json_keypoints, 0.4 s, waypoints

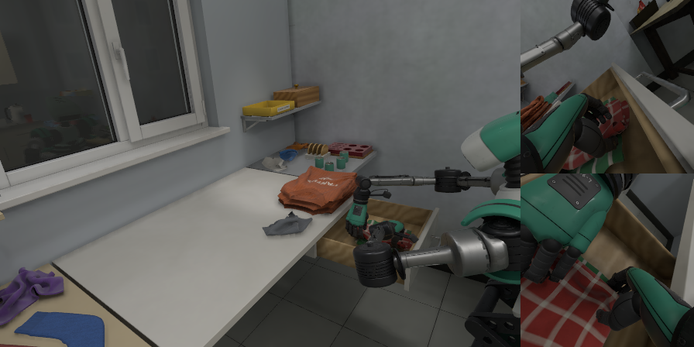R 622 -40 697, 9 -38 -92, -15 91 -39, 33, tips 15 23 125, 21 71 125, 4 70 125, -12 71 121, -28 72 109. L 478 -57 697, 7 -38 -92, -14 91 -38, 33, tips 15 -23 124, 21 -71 125, 4 -70 125, -13 -71 122, -28 -72 110. Base. Camera 7 1041 1442, 71 -62 -35, -68 -73 -9
{"right": {"points": [611.8, 5.8, 807.8, 626.0, -63.9, 707.6, 618.3, -16.1, 687.1], "thumb": [15.1, 22.8, 124.6], "index": [21.1, 70.7, 125.2], "middle": [4.3, 70.2, 125.0], "ring": [-12.4, 71.0, 121.4], "little": [-27.7, 72.4, 109.3]}, "left": {"points": [470.0, -12.1, 807.6, 474.7, -33.2, 686.6, 482.0, -81.5, 706.9], "thumb": [14.9, -22.6, 124.3], "index": [20.9, -70.8, 125.2], "middle": [3.6, -70.4, 125.0], "ring": [-12.6, -71.0, 121.7], "little": [-27.6, -72.2, 109.7]}, "base": [0.0, 0.0, 0.000]}

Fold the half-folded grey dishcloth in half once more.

{"right": {"points": [607.4, 36.5, 955.9, 618.4, -8.5, 842.3, 610.3, 41.8, 833.3], "thumb": [15.3, 22.9, 124.7], "index": [21.3, 69.9, 125.5], "ring": [-12.8, 71.4, 121.4], "little": [-28.5, 71.9, 109.3]}, "left": {"points": [467.3, 18.9, 956.9, 466.9, 24.5, 834.1, 475.1, -26.9, 843.1], "thumb": [15.2, -22.3, 124.8], "index": [21.1, -70.6, 125.4], "middle": [3.7, -70.2, 125.0], "ring": [-12.6, -71.2, 121.7], "little": [-27.7, -72.5, 109.7]}}
